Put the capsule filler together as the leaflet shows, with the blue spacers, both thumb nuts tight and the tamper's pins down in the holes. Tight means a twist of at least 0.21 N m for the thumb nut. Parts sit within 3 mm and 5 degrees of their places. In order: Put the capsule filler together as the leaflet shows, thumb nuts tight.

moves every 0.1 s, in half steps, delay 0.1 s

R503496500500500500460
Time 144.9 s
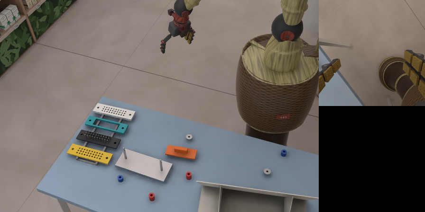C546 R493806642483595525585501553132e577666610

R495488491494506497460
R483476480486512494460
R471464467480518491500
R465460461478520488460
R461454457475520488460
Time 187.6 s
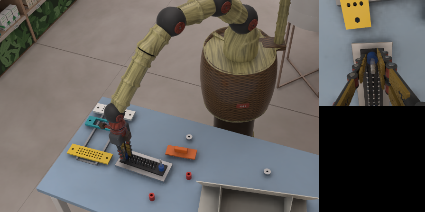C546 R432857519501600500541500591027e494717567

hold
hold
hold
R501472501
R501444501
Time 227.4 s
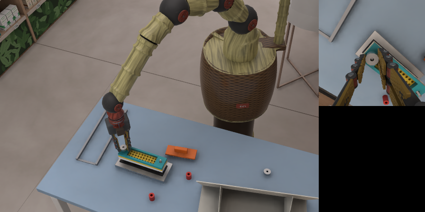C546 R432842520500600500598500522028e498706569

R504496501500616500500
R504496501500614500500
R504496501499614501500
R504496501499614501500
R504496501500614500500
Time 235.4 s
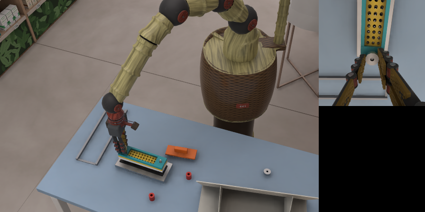C546 R432843520500600501459501409028e498707569

R503496500499614501500
R503496500499614501500
R503496500500612500500
R503496500500612500500
R503496500500612503500
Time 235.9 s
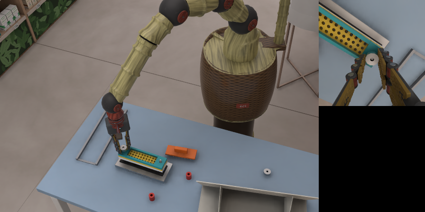C546 R432843520501600500401501489028e497707569

R503496500500614503500
R503496500501606501514
R501496501500566500500
R503496503499524501500
hold
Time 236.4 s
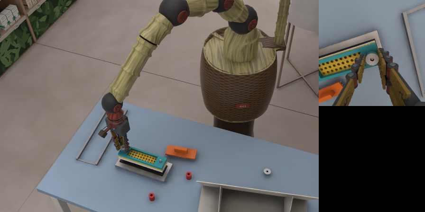C546 R432843520501600500424500565028e497707569

R503496503500500500500
hold
R501496501500492500500
R501496501500452500500
R503496503500412500500
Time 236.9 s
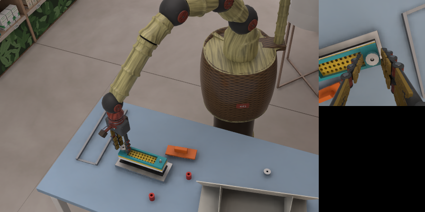C546 R432843520500600500421500561042e497707569

R503496503500392500500
R503496503499388499500
R503494503499386499500
R503494503500386500500
R503496503500388500500
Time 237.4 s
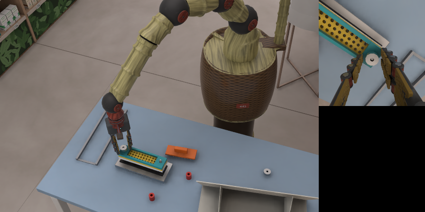C546 R432843520500600500410500456042e498707569

R501496501499388499500
R501496501499388499500
R501496501500388500500
R503496503500388500500
R503496503500386500500
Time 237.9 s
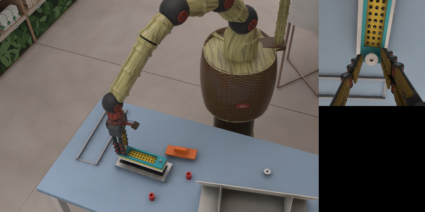C546 R432843520500600500483500402042e498707569

R503496503500386500500
R503496503499388499500
R501494501499388499500
R501496501500388500500
R503496503500388500500
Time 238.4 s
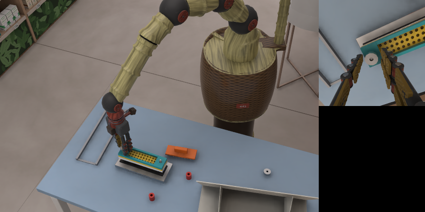C546 R432843520500600500583500444042e498707569

R503496503500388500500
R503494503500386500500
R503496503500386500500
R501496501499388499500
R501496501499388499500
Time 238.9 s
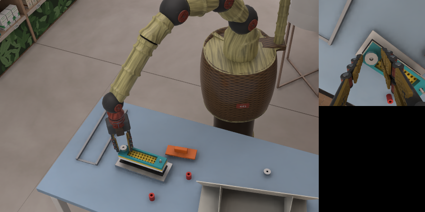C546 R432843520500600500594500534042e498706569

R501496501500388500500
R503496503500388500500
R503496503499388499500
R503496503499386499500
R503496503500386500500
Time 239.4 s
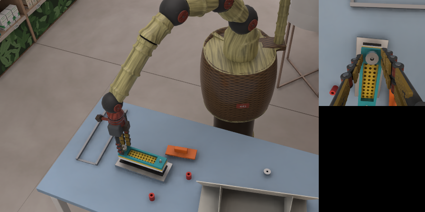C546 R432843520500600500507500600042e497707569

R503496503500396500480
R503496503499434499500
R501498501
R501498501499496501500
hold
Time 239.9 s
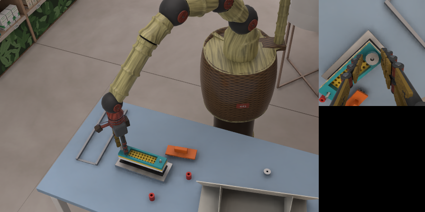C546 R432843520500600500458500591040e497707569

hold
hold
hold
hold
R504494501500500500492
hold
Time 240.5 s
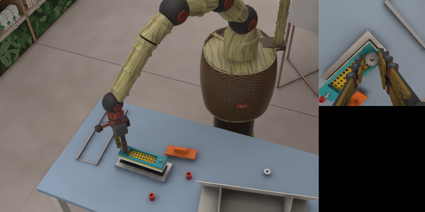C546 R432843520500600500458500591028e498707569

hold
R504496501500548500500
R504496501500594500500
R503496500500612500504
R503496500500614500500
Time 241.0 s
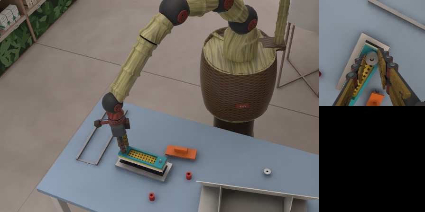C546 R432843520500600500500500600027e498707569

R504496501500614500500
R504496501501614501500
R504496501501614501500
R504496501500614500500
R503496503500614500500
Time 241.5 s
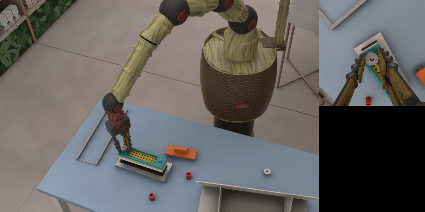C546 R432843520500600500591500541027e498707569

R503496503499614501500
R504496501499614501500
R504496501500614500500
R504496501500614500500
R504496501500612500500
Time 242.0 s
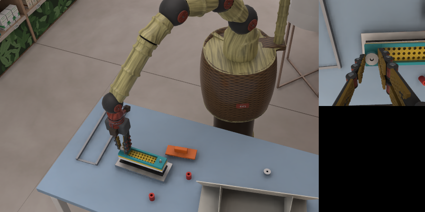C546 R432843520500600500587500450027e498707569

R504496501500612500500
R504496501501614501500
R504496501501614501500
R504496501500612500500
R504496501500612500500
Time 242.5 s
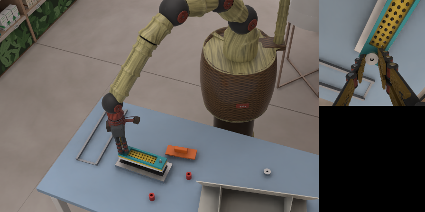C546 R432843520500600500490500401028e497707569

R504496501500612500500
R504496501501614501500
R504496501501614501500
R504496501500612500500
R504496501499612501500
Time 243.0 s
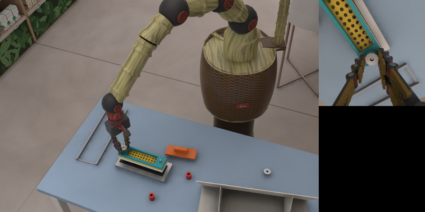C546 R432843520500600501413501450028e497707569

R504496501499614501500
R504496501501614501500
R504496501501612501500
R504496501500604500515
R504496501499566501500
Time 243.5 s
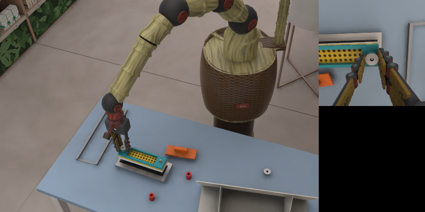C546 R432843520501600500418500557028e497707569

hold
R503496500500504500500
hold
hold
hold
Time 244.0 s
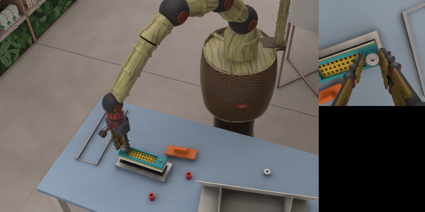C546 R432843519500600500425500566039e497707569

hold
R503496503500492500500
R503496503500454500500
R503496503500412500500
R503494503499390499500
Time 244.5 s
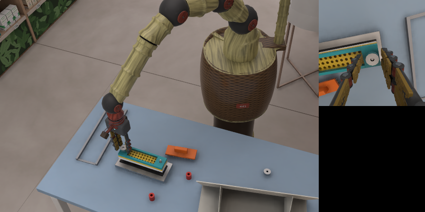C546 R432843520500600500411500547043e497707569

R503494503499386499500
R501496501500388500500
R503496503500388500500
R503496503499388499500
R503496503499388499500
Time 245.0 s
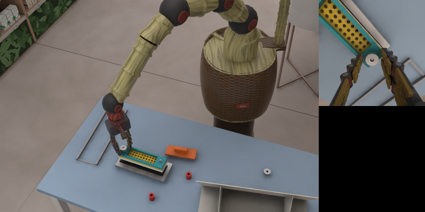C546 R432843520500600500415500447043e498707569

R501496501499386499500
R501496501500386500500
R503496503500388500500
R503496503500388500500
R503494503499388499500
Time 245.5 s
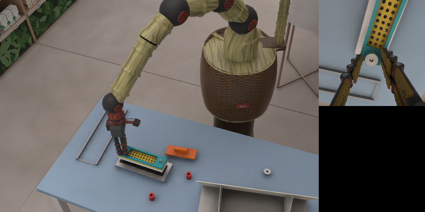C546 R432843520500600500504500400043e498707569

R501494501499388499500
R500496503500388500500
R503496503500386500500
R503496503500386500500
R503496503499388499500
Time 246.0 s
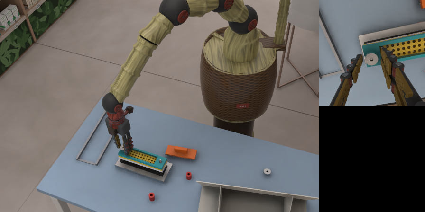C546 R432843520500600500589500454043e498707569

R503496503499388499500
R501496501500388500500
R501496501500388500500
R501496501500386500500
R503496503499386499500
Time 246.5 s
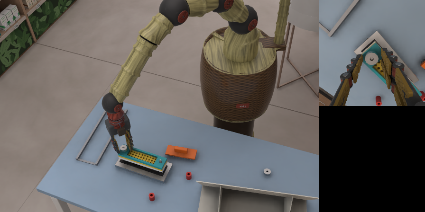C546 R432843520500600500585500553043e497707569

R503496503499388499500
R503496503499388499500
R503496503499388501500
R503496503499388501500
R504496501500394500479
